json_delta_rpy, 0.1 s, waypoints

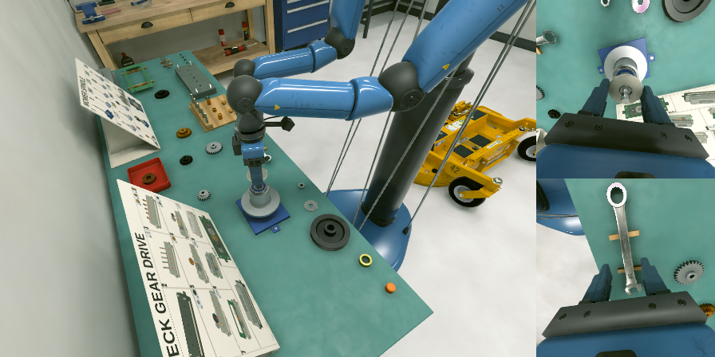R 421 -279 77, 0 0 -100, 100 1 0, 50. L 546 3 177, 0 0 -100, 42 91 0, 55. Base. Camera 720 439 673, -28 -60 -75, -87 49 -7

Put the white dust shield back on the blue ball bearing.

{"right": {"position": {"x": -0.7, "y": 0.4, "z": -0.4}, "rotation": {"roll": 0.0, "pitch": -0.1, "yaw": 0.4}}, "left": {"position": {"x": -0.7, "y": -0.4, "z": -1.3}, "rotation": {"roll": 0.0, "pitch": -0.1, "yaw": 0.0}, "grip": 0.48}, "base": {"forward": -0.2, "left": 0.3, "turn_left": 0.0}}
